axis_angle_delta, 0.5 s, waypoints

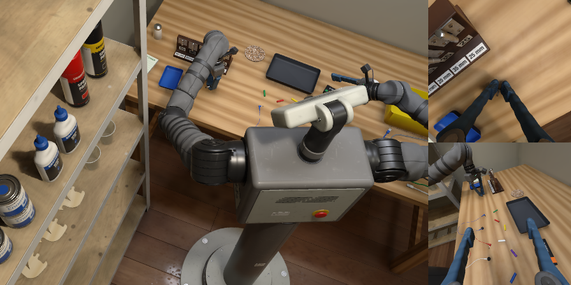R 473 -249 168, 47 69 -55, 82 -57 -2, 124. L 604 162 13, 2 -5 -100, -94 -35 0, 7. Camera -526 396 1495, 50 -13 -86, -7 -99 11

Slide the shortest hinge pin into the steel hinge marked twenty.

right position: 0.1 0.0 0.0
left position: -0.1 0.0 0.8; rotation: -0.93 0.36 -0.09 0.3; gripper: 0.8
